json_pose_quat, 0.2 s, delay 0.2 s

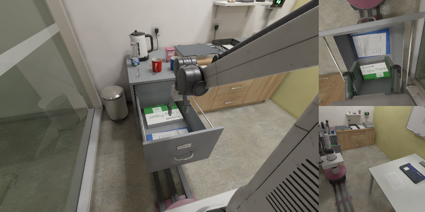R 508 -31 379, 4 0 -100, 1 100 0, 75. Base. Head -14 42. Camera 61 180 856, 72 -18 -67, -24 -97 0
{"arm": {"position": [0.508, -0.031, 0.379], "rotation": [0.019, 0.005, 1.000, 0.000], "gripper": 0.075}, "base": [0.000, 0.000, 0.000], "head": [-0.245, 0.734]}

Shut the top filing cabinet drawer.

{"arm": {"position": [0.390, -0.035, 0.373], "rotation": [0.068, 0.004, 0.998, -0.002], "gripper": 0.011}}
